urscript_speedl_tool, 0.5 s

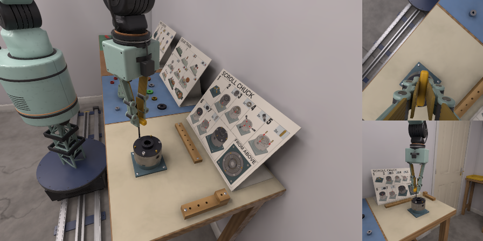R -109 367 459, 0 100 0, 59 0 80, 14. Base. Camera 1419, 6 62 78, 100 -9 0

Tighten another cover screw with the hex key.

speedl(in_tool([0.000, 0.000, -0.002, -0.01, 0.00, 1.53]), a=5)
rq_move(239)
set_base([0.000, 0.000, 0.000])
